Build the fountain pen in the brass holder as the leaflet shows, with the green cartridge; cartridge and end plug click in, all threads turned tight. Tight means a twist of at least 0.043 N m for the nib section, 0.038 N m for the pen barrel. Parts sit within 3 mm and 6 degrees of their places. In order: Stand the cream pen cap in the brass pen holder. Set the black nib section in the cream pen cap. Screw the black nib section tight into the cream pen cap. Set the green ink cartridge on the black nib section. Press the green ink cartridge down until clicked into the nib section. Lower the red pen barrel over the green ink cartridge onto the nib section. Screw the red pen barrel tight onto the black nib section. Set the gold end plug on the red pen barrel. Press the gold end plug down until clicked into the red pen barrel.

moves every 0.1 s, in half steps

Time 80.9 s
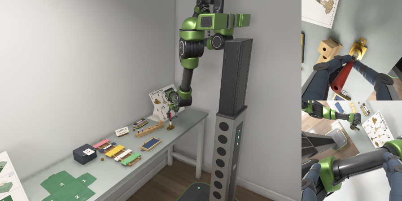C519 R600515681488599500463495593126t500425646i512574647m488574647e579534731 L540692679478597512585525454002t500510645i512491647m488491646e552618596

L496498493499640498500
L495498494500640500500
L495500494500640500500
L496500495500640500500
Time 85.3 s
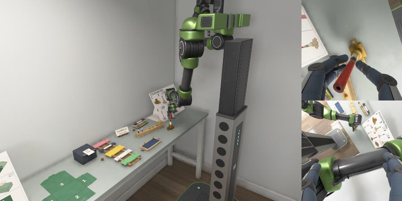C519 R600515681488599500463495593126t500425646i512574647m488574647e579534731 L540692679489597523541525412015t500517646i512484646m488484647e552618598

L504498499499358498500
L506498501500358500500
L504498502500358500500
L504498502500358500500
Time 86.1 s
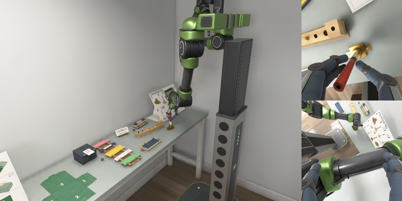C519 R600515681488599500463495593126t500425646i512574647m488574647e579534731 L540691680477597489587525542015t500517646i512484646m488484647e552618595

L498500501502360499500
L497500503503360500500
L496498501503360500500
L496498501503366500500
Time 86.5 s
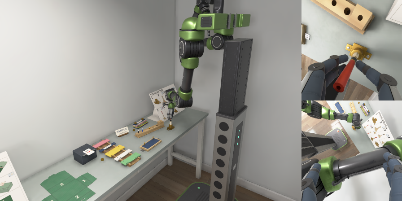C519 R600515681488599500463495593126t500425646i512574647m488574647e579534731 L539692681492597476532525591015t500517646i512484646m488484647e553619594

L498498501503402500500
hold
hold
hold
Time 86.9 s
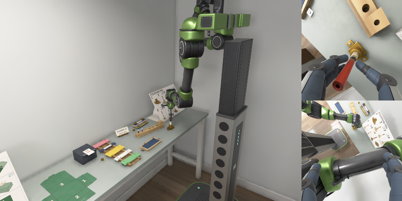C519 R600515681488599500463495593126t500425646i512574647m488574647e579534731 L539692681500597475501525597015t500517646i512484646m488484647e553619593

L500498497500498500500
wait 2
Lt500494500i500504500m500505500
L500498497500502500500
L500498497500504500500t500494500i500504500m500505500
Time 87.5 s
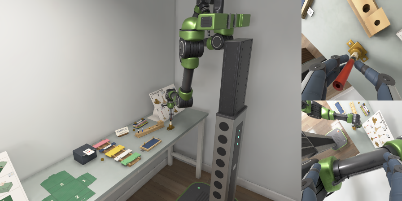C519 R600515681488599500463495593126t500425646i512574647m488574647e579534731 L539692681500597475500525597009t500513646i512487646m488487647e553619593

L500500497500514500500t500494500i500505500m500505500
L502500496500550500500t500499500i500499500m500505500
L503500495500590500500t500497498i500501499m500502499
L506500495500620500500t500494497i500504498m500503498
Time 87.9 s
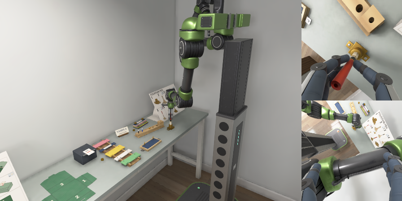C519 R600515681488599500463495593126t500425646i512574647m488574647e579534731 L539692681494597476521525594005t500511646i512487647m488491647e553619593

L508500494502634499500t500492497i500505498m500504498
L506498492502638499500t500492497i500505499
L504498492500640497500t500492497m500505498
L504498492500642497500t500491496i500505498m500506497
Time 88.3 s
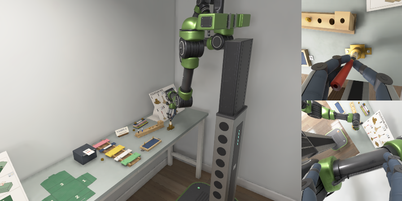C519 R601515681488599500463495593126t500425646i512574647m488574647e579534731 L540692680479597486580525555003t500510646i512489646m488491646e552619594

L502498490499642498500
L502498490499642498500
L500498490499642498500m500505498
L498498491499640498500
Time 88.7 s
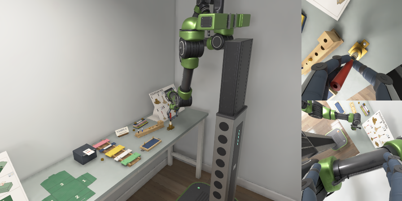C519 R600515681488599501463495593126t500425646i512574647m488574647e579534731 L540692680475597503596525491002t500510645i512489646m488491646e552618596

L496498493499640498500
L496498493500640500500
L494498492498642501500
L495498494498642501500
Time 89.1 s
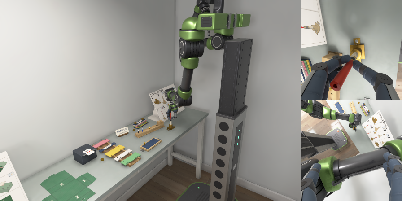C519 R600515681488599500463495593126t500425646i512574647m488574647e579534731 L540692679487597521554525420002t500509645i512489646m488491646e552618597

L493498495498642501500
L493498498498640501500
L492498499498640501500
L493498501498642501500
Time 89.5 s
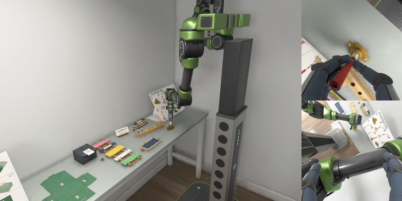C519 R600515681488599500463495593126t500425646i512574647m488574647e579534731 L539692679503597525491525404002t500509645i512489646m488491646e552618598

L493498501500642503500
L494498502500642503500
L497498503500642503500
L498498504501642502500
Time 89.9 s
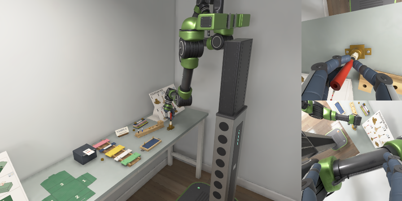C519 R600515681488599500463495593126t500425646i512574647m488574647e579534731 L538692679522597513420525446002t500510645i512489646m488491646e553618597

L498498504501642502500
L499498506501642502500
L501498504501642502500
L504498505504642502500
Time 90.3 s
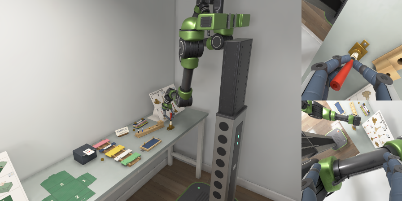C519 R600515681488599500463495593126t500425646i512574647m488574647e579534731 L538692680525597494405526518002t500510645i512489646m488491646e553618596

L505498503503642500500
L505500503503642500500
L505500503503634500500
L504500502503598500500
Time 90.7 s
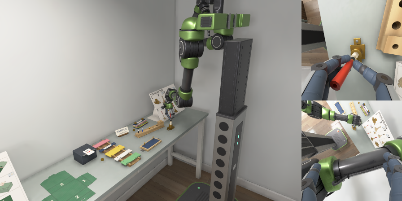C519 R600515681488599500463495593126t500425646i512574647m488574647e579534731 L539692681514597478446526580002t500510645i512489646m488493645e553619594

hold
L500498497503522500500
hold
hold
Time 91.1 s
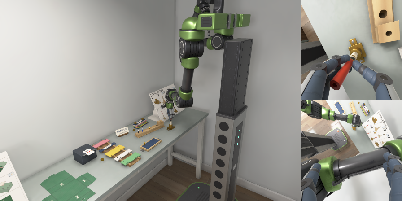C519 R600515681488599500463495593126t500425646i512574647m488574647e579534731 L539692681508597477466525591001t500509645i512488646m488494645e553619593

hold
Lt500496499i500504499m500501500
L500498497502492499500t500501500i500501500m500499500
L499498496500460500500t500502500i500499500m500498500
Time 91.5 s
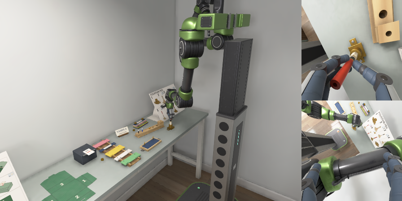C519 R600515681488599500463495593126t500425646i512574647m488574647e579534731 L539692681508597477466525591002t500510645i512487647m488494645e553619593

L496498493500424500500t500503500i500497500m500497500
L496498493500394500500t500503499i500496499m500496500
L495498494501380502500m500496500
L495498494501376502500t500502500i500499500m500496500
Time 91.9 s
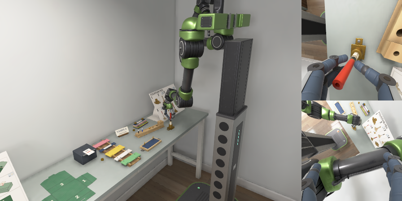C519 R600515681488599500463495593126t500425646i512574647m488574647e579534731 L539692680519597483427525564009t500514645i512484646m488490645e553619594

L496498493501374502500t500501500i500501500m500498500
L496498493501374502500
L498498491501380502500t500501500i500501500m500498501
L498498494500412503500t500502500m500497501
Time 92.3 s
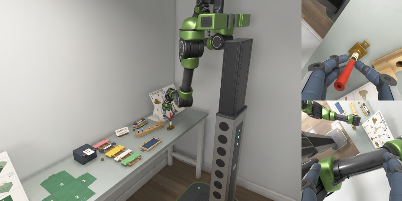C519 R600515681488599500463495593126t500425646i512574647m488574647e579534731 L538692680525597502403525495012t500515645i512485646m488488645e553618595

hold
Lt500501501m500498501
Lm500498501
hold
hold
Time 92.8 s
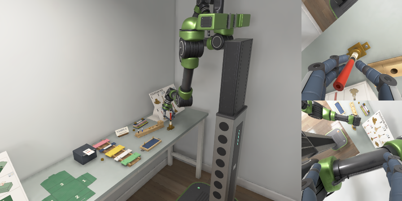C519 R600515681488599500463495593126t500425646i512574647m488574647e579534731 L538692680523597504405524481015t500516646i512485646m488485647e553618596

Lt500495500i500504500m500505500
L500498497502502499500m500505500
L500498497502504499500t500494500i500504500m500505500
L500498497502512499500t500494500i500505500m500505500
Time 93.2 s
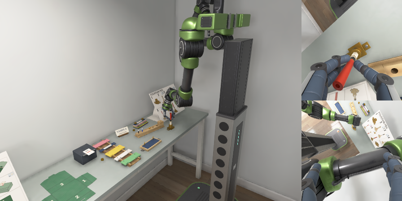C519 R600515681488599500463495593126t500425646i512574647m488574647e579534731 L538692680524597504405524482006t500512646i512488647m488488647e553618596

L500500500500544500500t500499500m500501500
L501500502500580500500t500496498i500502499m500503498
L501500504500606500500t500491496i500505498m500507497
L503500503500618500500t500486493i500508496m500510495
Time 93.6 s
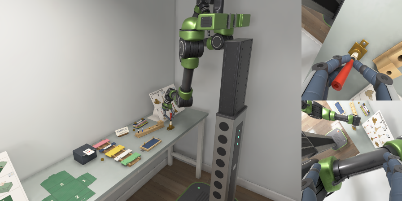C519 R600515681488599500463495593126t500425646i512574647m488574647e579534731 L538692680524597494406525523003t500510646i512490646m488491646e553618595

L504498505500622500500t500486493i500509496m500510496
L505498503500622500500t500486493i500510496m500510496
L506498501502622499500
L506498501503616500500
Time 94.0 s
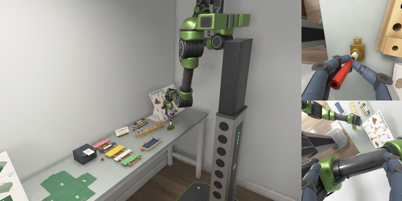C519 R600515681488599500463495593126t500425646i512574647m488574647e579534731 L539692681515597479441525577000t500508644i512489647m488495645e553619594

L504498499503586500500
Li500511495m500504498
L500498497502520499500
hold
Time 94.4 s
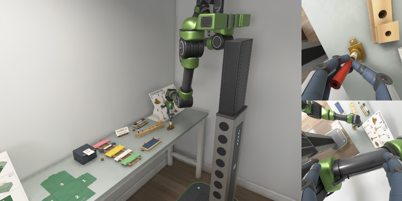C519 R600515681488599501463495593126t500425646i512574647m488574647e579534731 L539692681508597477466524591000t500508644i512488647m488496644e553619593

hold
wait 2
Lt500492497i500508497m500501500
Lt500507503i500491503m500487504
Lt500532508i500470505m500462508
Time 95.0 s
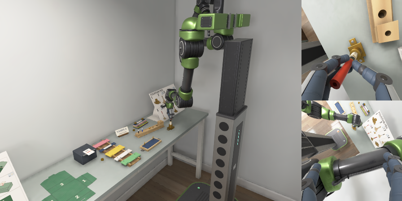C519 R600515681488599500463495593126t500425646i512574647m488574647e579534731 L539692681508597477466524591001t500508645i512486648m488494645e553619593

Lt500556504i500454503m500438503
Lt500553500i500450497m500454501
L500498497t500536495m500466495
Lt500520495i500480495m500482496
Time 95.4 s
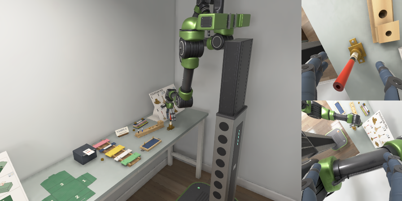C519 R600515681488599501463495593126t500425646i512574647m488574647e579534731 L539692681508597477466524591105t500562650i512439651m488441651e553619593

Lm500488497
hold
Lt500501499i500499499m500498499
hold
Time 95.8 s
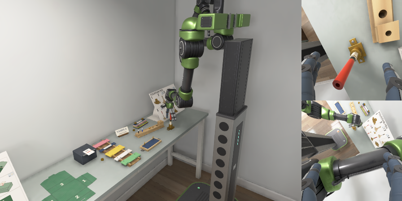C519 R600515681488599500463495593126t500425646i512574647m488574647e579534731 L539692681508597477466524591126t500575646i512426647m488426647e553619593

hold
hold
L500474497498496501500t500497500i500503500m500503500
L500448497500492503500t500488500i500512500m500512500
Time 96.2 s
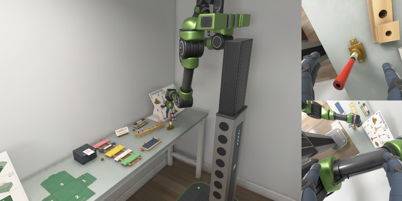C519 R600515681488599500463495593126t500425646i512574647m488574647e579534731 L539691681508597477466525591126t500574645i512427647m488427647e553619593

L500424497500486503500t500488500i500512500
L496418495500484503500t500489499i500511499m500510499
L480432491501480504500t500489500i500511500m500510500
L455460486504478507500t500488500i500512500m500511500
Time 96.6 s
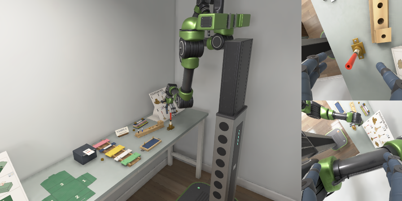C519 R600515681488599500463495593126t500425646i512574647m488574647e579534731 L538680681508597478459524588103t500561645i512441647m488440647e553619592

L424502477508474509500t500488500i500512500m500511500
L399538472510472510500t500488498i500512497m500511499
L386562469513472510500t500488493i500512492m500511495
L380574467515472511500t500487487i500513486m500512490
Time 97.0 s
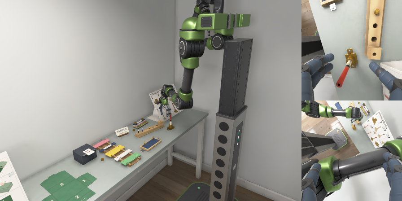C519 R600515681488599500463495593126t500425646i512574647m488574647e579534731 L524682678507598484444517581070t500544643i512458643m488456645e552620588

L380578467516474510500t500488486i500512487m500513485
L380578467516474510500t500489491i500511492m500511489
L386574469515474509500t500489496i500510497m500510494
L395566473515476509500t500490499i500510499m500510498
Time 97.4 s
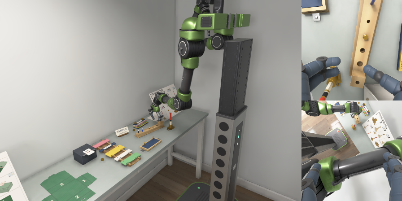C519 R600515681488599500463495593126t500425646i512574647m488574647e579534731 L504695673504600492432508573040t500529630i512473631m488471632e549620587

L418550476512482505500t500494499i500506499m500511499
L445534483508488504500t500494499i500505499m500506499
L471518490t500498500i500501500
L488508495503496503500t500497498i500502499m500501499
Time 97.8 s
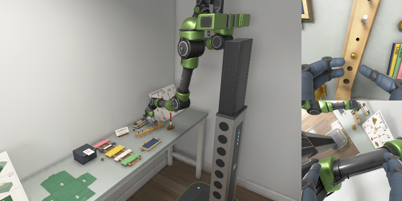C519 R600515681488599500463495593126t500425646i512574647m488574647e579534731 L494702670502600498426503568025t500522630i512479630m488479631e546620588

Lt500498500i500502500m500502500
Lt500497499m500502500
Lt500494498i500504499m500504499
Lt500500501i500500501m500500501
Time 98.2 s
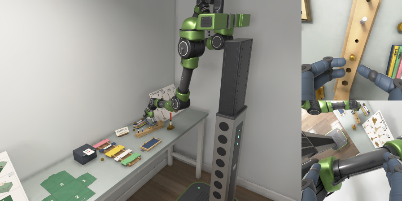C519 R600515681488599501463495593126t500425646i512574647m488574647e579534731 L493702670501600498425502567020t500519629i512481630m488481630e546620587

L502506499i500500501m500500501
L502520499
L502530499
L500530497
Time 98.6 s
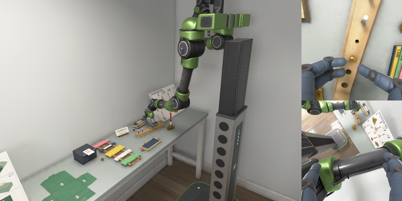C519 R600515681488599500463495593126t500425646i512574647m488574647e579534731 L493704670501600498425502567020t500519630i512482631m488482631e545620588

L500522497
L500516497
L500512497
hold
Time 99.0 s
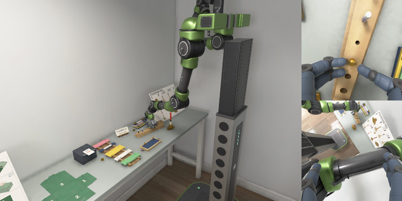C519 R600515681488599500463495593126t500425646i512574647m488574647e579534731 L493708670501600498425502567020t500519630i512482631m488482631e545619590

hold
hold
hold
Lt500495500i500505500m500506500
hold
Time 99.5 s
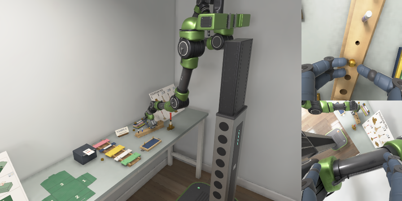C519 R600515681488599501463495593126t500425646i512574647m488574647e579534731 L493709670501600498425502567016t500517630i512484631m488484631e545619590

Lt500495500i500506500m500506500
Lt500495500i500506500m500506500
Lt500495500i500506500m500506500
Lt500495500i500506500m500506500
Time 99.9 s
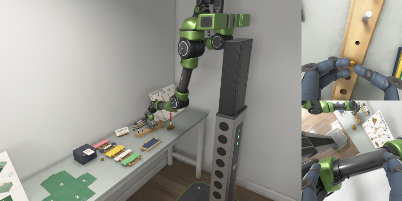C519 R600515681488599500463495593126t500425646i512574647m488574647e579534731 L493709670501600498425502567004t500511630i512489632m488491631e545619590

Lt500500499i500501499m500506499
Lt500498498i500503497m500501498
L502498499
L502492499t500497499i500504498m500499499
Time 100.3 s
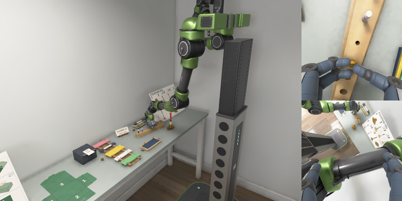C519 R600515681488599501463495593126t500425646i512574647m488574647e579534731 L493709670501600498425502567002t500511629i512489631m488494630e545619590

L504480499
L507464499
L525444502
L554426510
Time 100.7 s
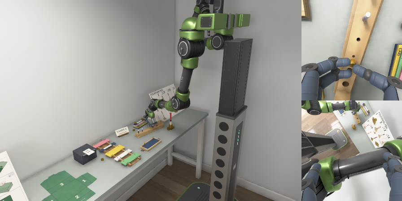C519 R600515681488599500463495593126t500425646i512574647m488574647e579534731 L494704671501600499425502567002t500510629i512489632m488494629e546620588

L581412516
L599408520
L609408522
L614412522
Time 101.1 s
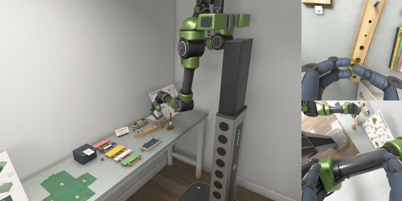C519 R600515681488599501463495593126t500425646i512574647m488574647e579534731 L510688674501600499425501567002t500510629i512489632m488494629e551621583

L618418524
L623424526
L621434525
L616442524
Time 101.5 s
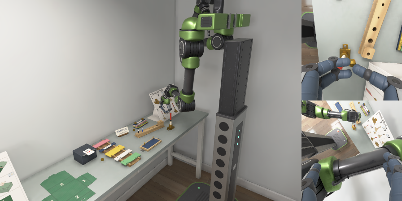C519 R600515681488599500463495593126t500425646i512574647m488574647e579534731 L530676679501600499425501567002t500510629i512489632m488494629e555621582

L593462519
L563488513
L532506505
L514510499
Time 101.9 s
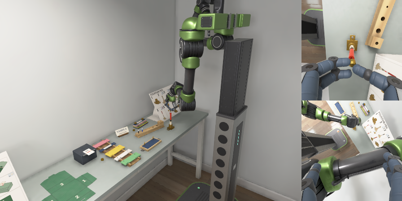C519 R601515681488599500463495593126t500425646i512574647m488574647e579534731 L540674681501600498425502567002t500510629i512489632m488494629e556621584

hold
hold
hold
L500500497
L500500497502500499500
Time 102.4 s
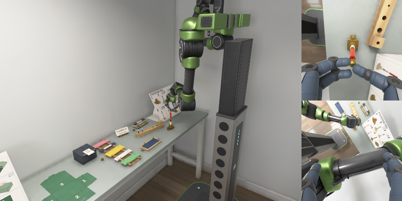C519 R600515681488599500463495593126t500425646i512574647m488574647e579534731 L540675681501600498425502567002t500510629i512489632m488494629e556621584

L499502496509500498500
L498506494516500497500
L499510493516500497500
L501514494
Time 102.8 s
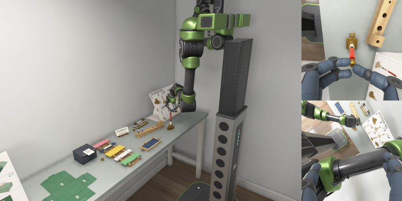C519 R600515681488599500463495593126t500425646i512574647m488574647e579534731 L540676681503600505425499567002t500510629i512489632m488494629e556622580

L499512496
L499510498t500499500i500505497
hold
hold
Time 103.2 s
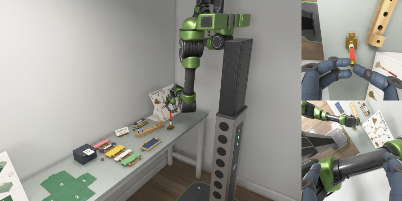C519 R600515681488599500463495593126t500425646i512574647m488574647e579534731 L540677681503600506425498567002t500510630i512489631m488494629e556622579

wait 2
Li500503498
Lt500499500i500501499
Lt500501500i500499500m500499500
Lt500503500i500498500m500497500
